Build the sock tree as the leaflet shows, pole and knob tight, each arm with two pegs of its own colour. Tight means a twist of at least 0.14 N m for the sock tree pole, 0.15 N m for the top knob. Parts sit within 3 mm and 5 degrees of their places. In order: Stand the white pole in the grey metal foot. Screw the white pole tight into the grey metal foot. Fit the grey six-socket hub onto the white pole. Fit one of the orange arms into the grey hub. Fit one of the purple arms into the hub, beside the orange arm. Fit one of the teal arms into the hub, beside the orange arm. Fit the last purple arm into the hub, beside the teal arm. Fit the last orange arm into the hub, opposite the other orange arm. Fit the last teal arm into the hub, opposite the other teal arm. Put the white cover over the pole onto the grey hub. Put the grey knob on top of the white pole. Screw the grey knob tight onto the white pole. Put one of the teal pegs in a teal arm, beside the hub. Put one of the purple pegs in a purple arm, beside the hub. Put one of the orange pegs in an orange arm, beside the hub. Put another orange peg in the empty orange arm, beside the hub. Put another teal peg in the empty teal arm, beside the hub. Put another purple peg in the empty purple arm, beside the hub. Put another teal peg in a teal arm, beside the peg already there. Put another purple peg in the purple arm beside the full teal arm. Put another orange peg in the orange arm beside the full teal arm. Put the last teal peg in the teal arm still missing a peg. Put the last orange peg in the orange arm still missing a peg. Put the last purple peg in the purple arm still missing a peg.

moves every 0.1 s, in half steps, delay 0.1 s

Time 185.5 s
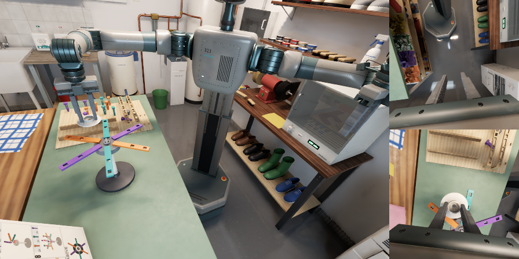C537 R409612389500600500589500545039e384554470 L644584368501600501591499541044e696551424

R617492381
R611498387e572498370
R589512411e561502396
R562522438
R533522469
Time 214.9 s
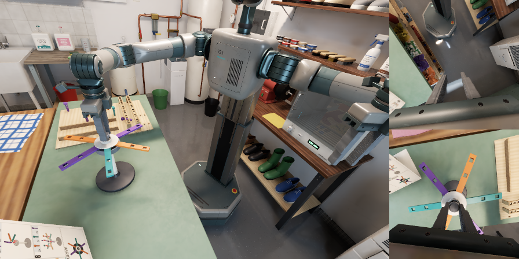C537 R426617376500600499508501600030e422564461 L613584331501600500600499505044e681552364

R498502506502644500500
R498502506502644500500
R498500506502644500500
R498500506502644500500
R498502506502644500500e508510492
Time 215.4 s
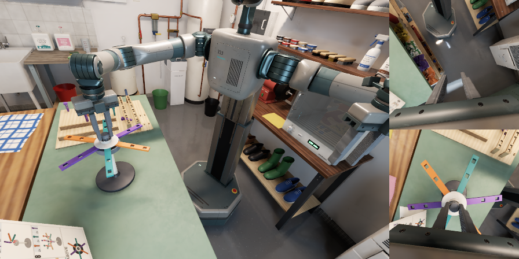C537 R426617376500600500592500539030e423567460 L613584331501600500600499505044e681552364

R498502506500644498500e502496494
R498502506500644498500e500490496
R498502506500644498500
R498502506500644498500
R498502506500644498500
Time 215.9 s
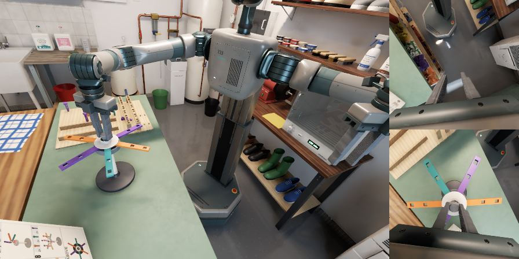C537 R425617376500600500583500444030e423566460 L613584331501600500600499505044e681552364

R500502506500644498500e506512492
R500502506500644498500
R500502506500644498500
R500502506500644498500
R500502506500644498500
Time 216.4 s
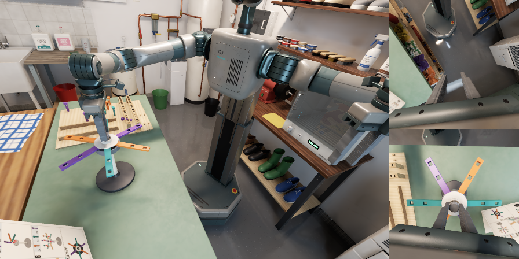C537 R425617376500600500508500400030e424569460 L613584331501600500600499505044e681551365

R500502506500644498500e506516494
R500502506500644500500
R500502504500644500500
R500502504500636500500
R498502504500600500500
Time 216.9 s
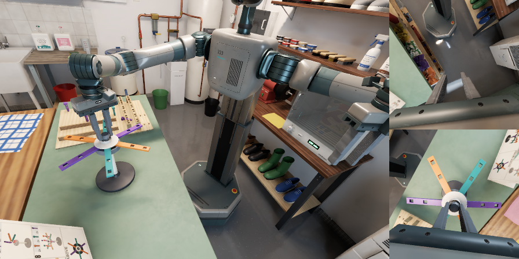C537 R425617376500600500416500445030e425573459 L613584331501600500600499505044e681552364

hold
hold
hold
hold
hold
R498502504500502500514
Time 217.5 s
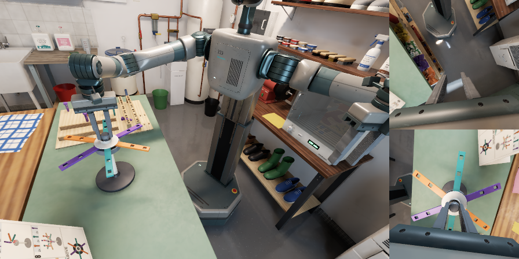C537 R425617376500600500409500459030e425574459 L613584331501600500600499505044e681552364

hold
hold
hold
R502496504498476500500e494482504
R502496504498432500500e490468504
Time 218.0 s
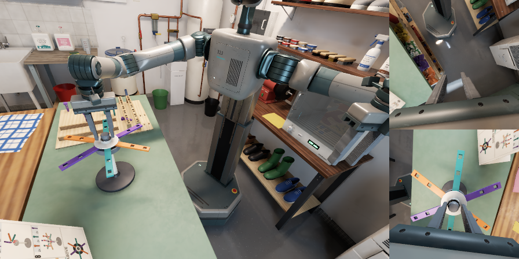C537 R425618377501600500409500460044e425574459 L612584331501600500600499505044e681552364

R500496504498390500500
R500498504500366500500e494470502
R500498504500358500500
R502498502500356500500
R502498502498354500500
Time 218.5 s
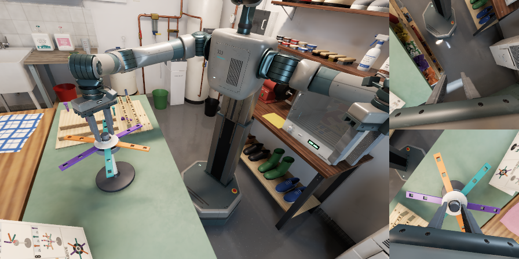C537 R425618377500600500463500407044e423568460 L613584331501600500600499505044e681552365

R500498504498354500500e498482496
R500498504500354500500
R500498504500354500500
R500498504500354500500
R500498504500354500500
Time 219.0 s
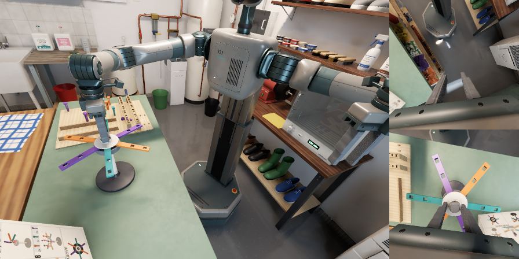C537 R426618376500600500567500426044e423565461 L613584331501600500600499505044e682551365

R500498504500356500500e500484498
R500498504500356500500
R500498504500354500500
R500498504498354500500
R500498502498354500500
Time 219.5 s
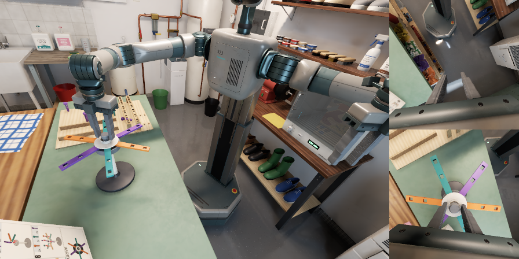C537 R426618377500600501600500508044e422563461 L613584331501600500600499505044e681552364

R500498502498354500500e500488498
R500498502500354500500
R500498504500354500500
R500498504500354500500
R500498504498354500500
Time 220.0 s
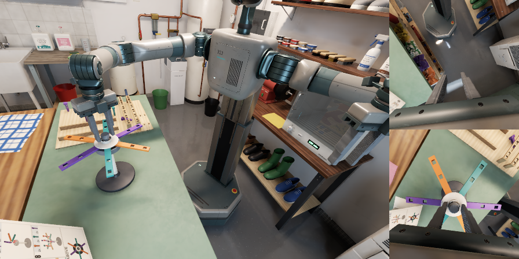C537 R426618376500600500537500593044e422561461 L613584331501600500600499505044e681552364

R498498504498354500500e500490498
R500498504498354500500
R500498504498354500500
R500498502498356500500
R500498502500356500500
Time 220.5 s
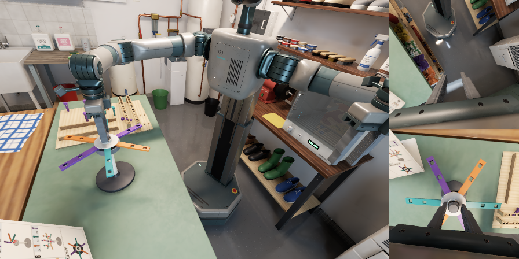C537 R425618377500600500449500586044e421560462 L613584331501600500600499505044e682552365

R500498502500354500500e504490494
R500498504500378500479
R500498504498422500500
hold
R498498506500488500500
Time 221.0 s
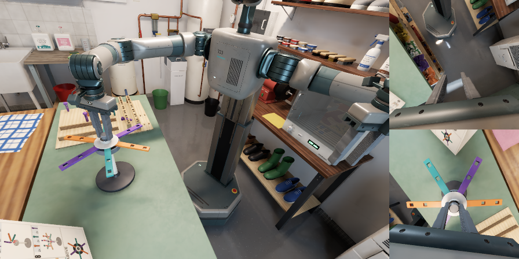C537 R426618376500600500402500521031e421558462 L613584331501600500600499505044e682551365

R498498504500520500500
R498498504500562500500
R498498506500604500490
R500498506500626500500e502504498
R498498506500636500500
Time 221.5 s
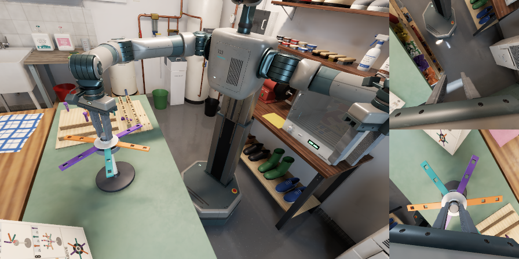C537 R426618376500600500414500550031e421559462 L613584331501600500600499505044e682551365

R498498506500638500500
R498498506500640500500
R498498506500640500500
R498498506500640500500e504504494
R498498506500640500500
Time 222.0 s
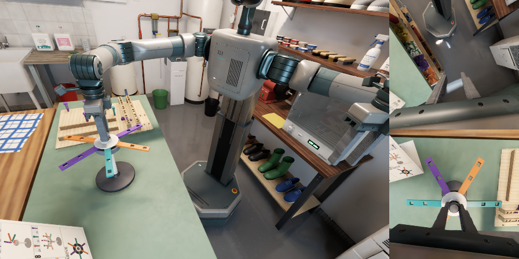C537 R426618376500600500500500600030e421561462 L613584331501600500600499505044e681552364

R498498506502640500500
R498498504502640500500
R500498506502638500500
R500498506500638500500e506508490
R500498506500638500500
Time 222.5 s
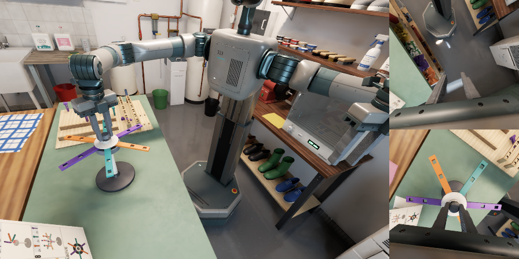C537 R426618376500600500582500557030e422562461 L613584331501600500600499505044e681552364

R498498506502638500500
R498498506502638500500
R498498504502638498500e506506494
R498498506500638500500
R500498506500638500500
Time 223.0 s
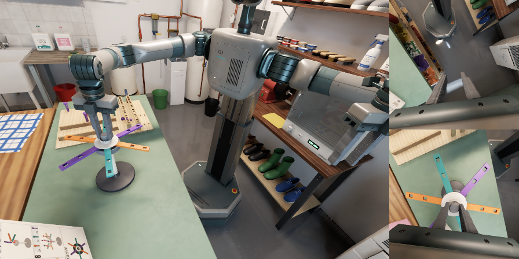C537 R426618376500600500597500475030e422564461 L613584331501600500600499505044e682552365

R498498506500638498500
R498498504500638498500
R498498504500638498500e506510492
R498498504500638498500
R498498504500638498500
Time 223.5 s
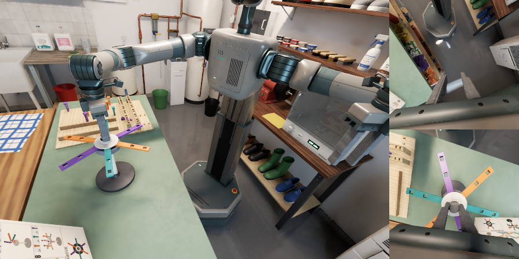C537 R426618376500600500535500406030e423566460 L613584331501600500600499505044e681552364

R498498504500638498500
R498498504500638498500e504504494
R498498506500638500500e500490496
R498498506500638500500
R498498506500638500500e502500496
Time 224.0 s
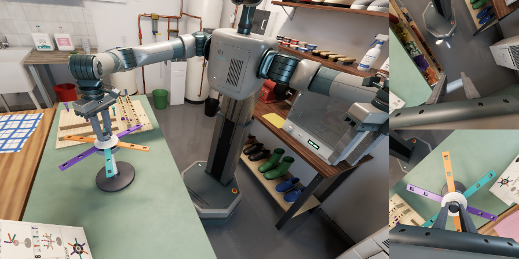C537 R426618376500600500444500417030e423567461 L613584331501600500600499505044e681552364

R498498506500614500500
R498498506500574500500
hold
hold
hold
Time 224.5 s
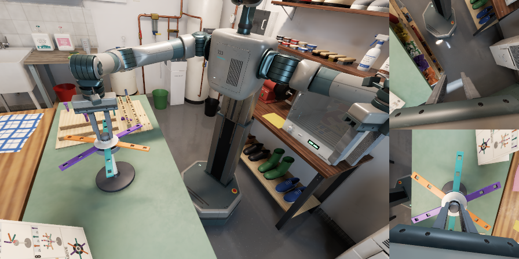C537 R426618376500600499407500464030e423568460 L613584331501600500600499505044e681552364

hold
R498498506500500500513
hold
hold
hold
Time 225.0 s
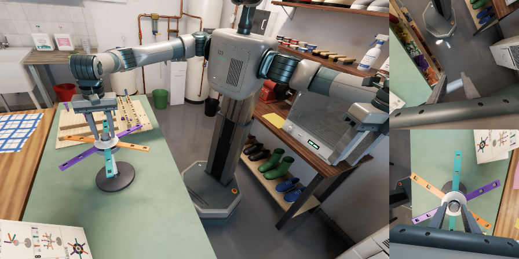C537 R425618377500600499406500465043e423568461 L612584331501600500600499505044e681552364

R502498502500492500500
R502498502500458500500
R502498502500416500500e500484498
R500498504500382500500
R498498504498368500500
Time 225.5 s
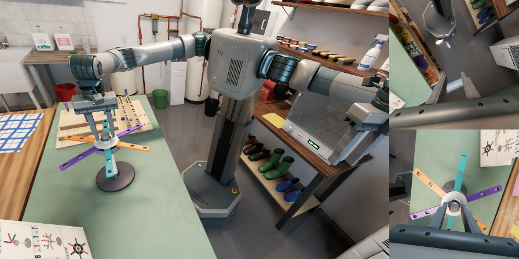C537 R426618376500600500419500442043e423566461 L613584331501600500600499505044e681552365

R500498504500364500500
R500498504500362500500
R500498502500362500500
R500498502500362500500e502486496
R500498504500362498500
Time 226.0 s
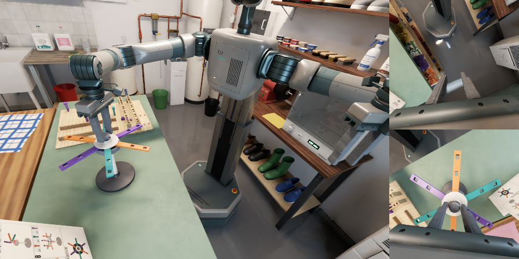C537 R425618376500600500500500400043e422565461 L613584331501600500600499505044e681552364

R500498504500362500500
R500498506500362500500
R500498504498362500500
R500498504498362500500e500488496
R500498504500362500500
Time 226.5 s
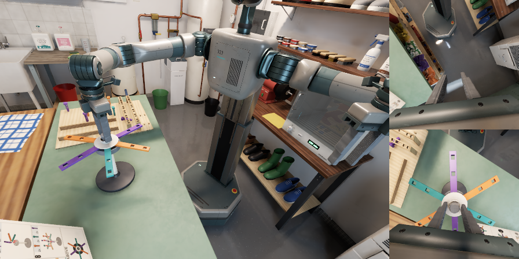C537 R426618377500600500582500443043e422563461 L613584331501600500600499505044e682552365

R500498504500362500500
R500498502500362500500
R500498502498362500500
R500498502498362500500e502492494
R498498504498362500500
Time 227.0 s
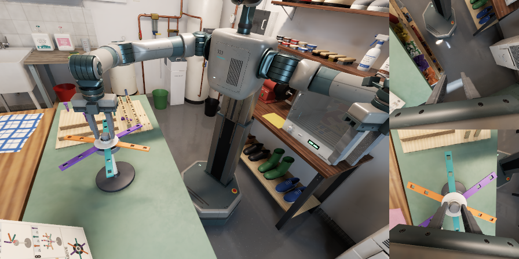C537 R426618376500600500594500535043e422561461 L613584331501600500600499505044e682552365

R498498504500360500500
R500498504500360500500e502490498
R500498504500362500500
R500498502498362500500
R500498504498362500500
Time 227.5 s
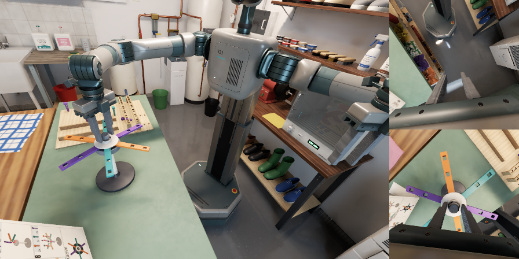C537 R425618376500600500515500599043e422559461 L613584331501600500600499505044e682551365

R500498504498362500500
R500498504498362500500e500492500
R500498504498362500500
R500498502500362500500
R502498502500362500500
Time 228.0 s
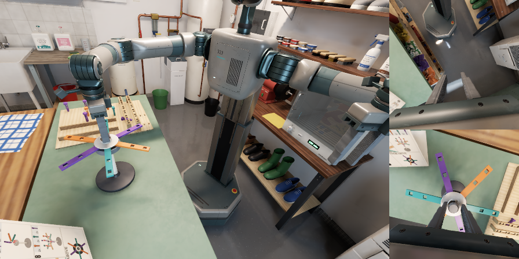C537 R425618377500600500435500576043e421558462 L613584331501600500600499505044e682552365

R500498502500368500479
R500498504498404500500
R498498504498446500500
hold
R498498504500502500500
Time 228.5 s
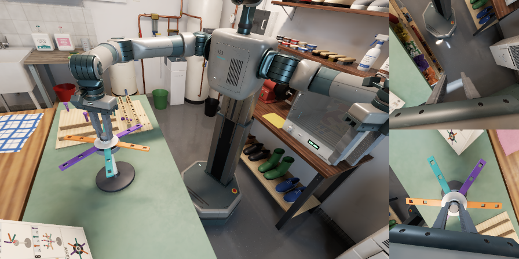C537 R426618376500600500401500515030e421558462 L613584331501600500600499505044e682552365

R498498504500542500490e502492498
R498498504500584500500
R498498504500616500500
R498498504500632500500
R498498504500638500500
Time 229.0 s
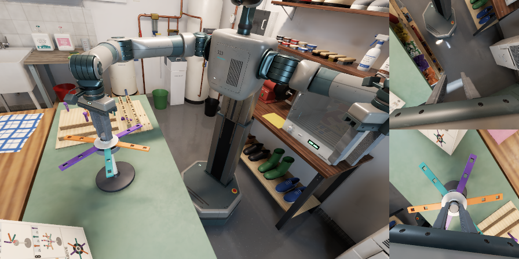C537 R426618376500600500422500562030e421558462 L613584331501600500600499505044e681552364

R498498504500640500500
R498498504500640500500e504502494
R498498506500638500500
R498498506500638500500
R498498506500638500500
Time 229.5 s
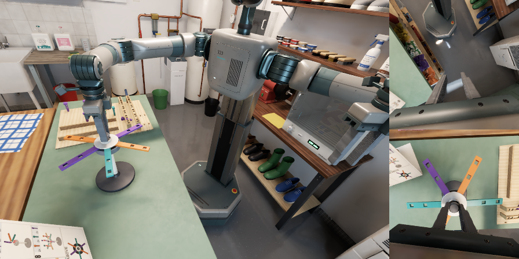C537 R426618376500600499506501600030e421559462 L613584331501600500600499505044e681552364

R498498506502640500500
R498498506502640500500e506506494
R498498506502640500500
R498498506502640500500
R498498506502640500500
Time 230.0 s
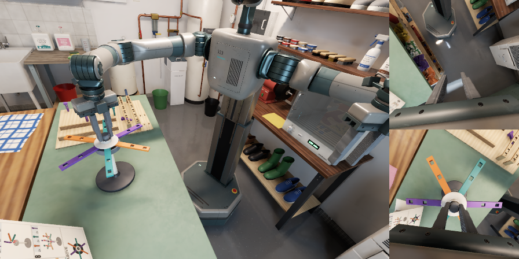C537 R426618376500600500579500561030e422560461 L613584331501600500600499505044e682551365

R498498506500640498500e504506492
R498498506500638498500
R498498506500638498500
R498498506500638498500
R498498506500640498500e504510494
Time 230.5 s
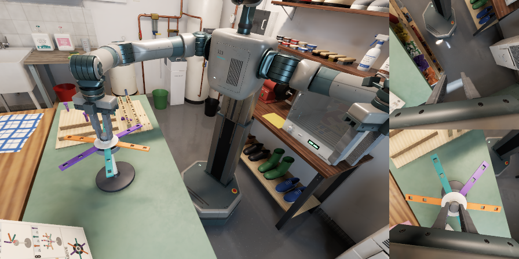C537 R426618376500600500595500470030e422562461 L613584331501600500600499505044e681552365

R500498506500640498500
R500498506500640498500
R500498506500640498500e504508494
R500498506500640498500
R500498506500640498500
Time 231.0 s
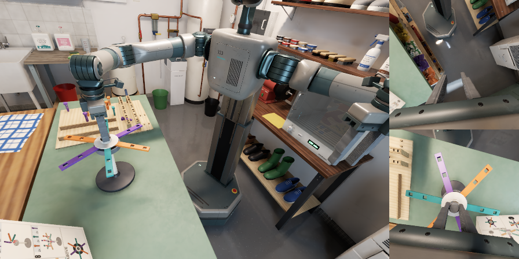C537 R426618376500600500530500405030e422564461 L613584331501600500600499505044e681552364

R500498506500638498500
R498498504500638498500e506510492
R498498504500638498500
R498498504500640500500
R500498506500632500500
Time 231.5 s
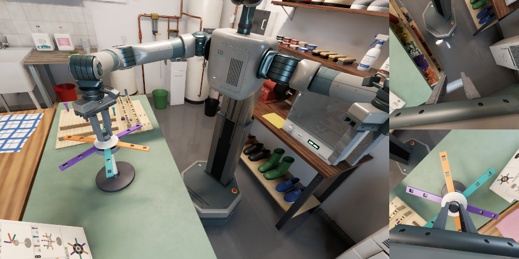C537 R426618376501600500440500420030e423566461 L613584331501600500600499505044e682552365

R498498504500596500500
R498498504500554500500
hold
hold
hold
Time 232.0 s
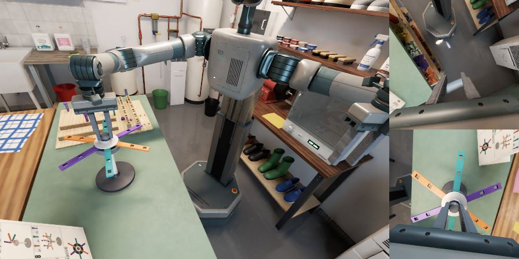C537 R426618376500600500408500461030e423568460 L613584331501600500600499505044e682552365

hold
R500498504500500500514
hold
R500498504
hold
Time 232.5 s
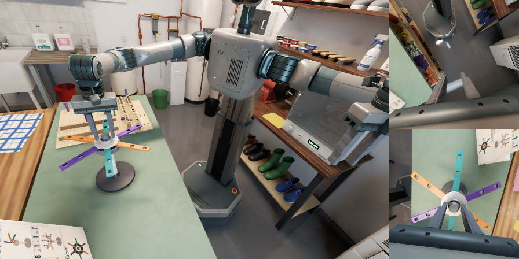C537 R425618376500600500408500462044e423568460 L612584331501600500600499505044e681552364

R502498504500474500500e500488498
R502498504500430500500
R500498504498390500500
R500498504498366500500
R498498504498356500500
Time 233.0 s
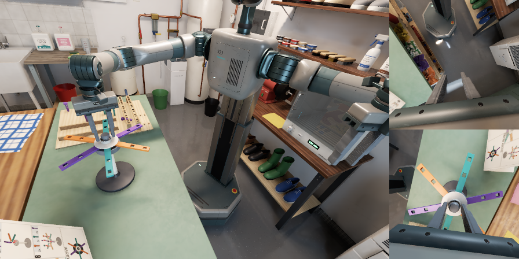C537 R426618376500600500436500423044e423566461 L613584331501600500600499505044e682552365

R498496504500354500500
R500498504500352500500e502486494
R500498504500352500500
R500498504500352500500
R500498504500354500500e502488496
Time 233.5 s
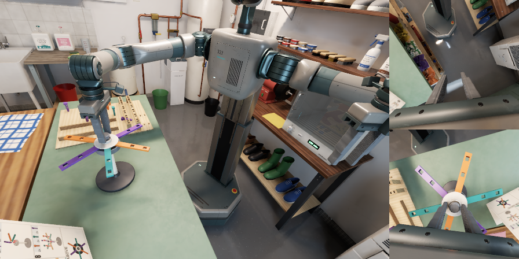C537 R426618376501600500532500405044e422564461 L613584331501600500600499505044e682552365

R500498504500354500500
R500498504498354500500
R500498502498352500500e500486498
R500498504498352500500
R500498502500352500500
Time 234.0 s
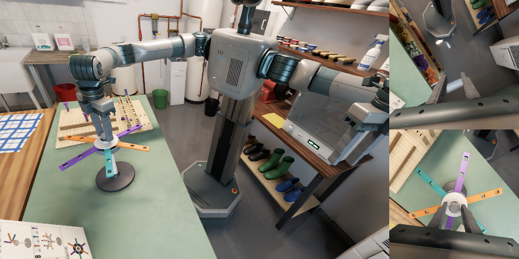C537 R425618376500600500595500468044e422562461 L613584331501600500600499505044e681552364

R500498504500354500500
R500498504500354500500
R500498504498354500500e500490498
R500498504498352500500
R500498504498352500500
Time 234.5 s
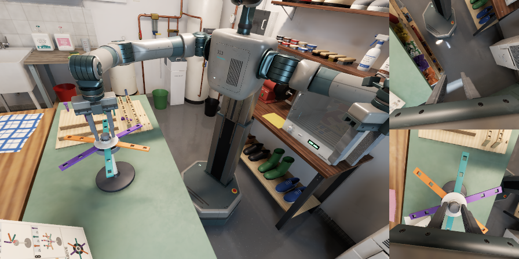C537 R425618377500600500570500572044e422560462 L613584331501600500600499505044e681552364

R500498502498352500500
R500498502500352500500
R500498502500354500500e504492496
R500498504498354500500
R500498504498354500500
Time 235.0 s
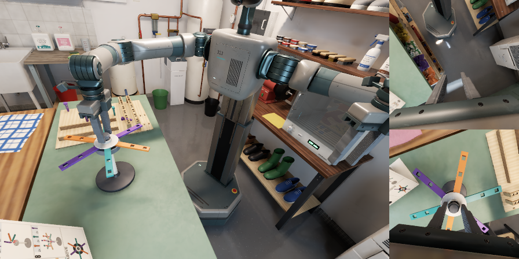C537 R425618376500600500475500597044e422559461 L613584331501600500600499505044e681552365

R500498504498352500500
R500498504498352500500e502492494
R500498502498352500500
R500498504498378500479
R500498504498420500500
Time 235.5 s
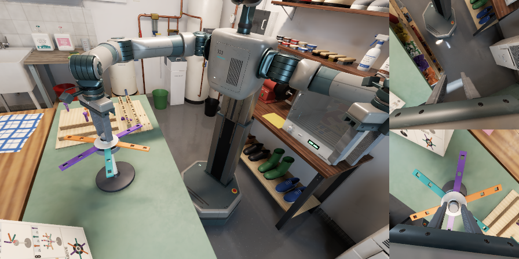C537 R425618376500600500408500538044e421558462 L613584331501600500600499505044e682551365

hold
R498498504500488500500
R498498504500520500500
R498498504500564500500
R498498504500604500490e504502492
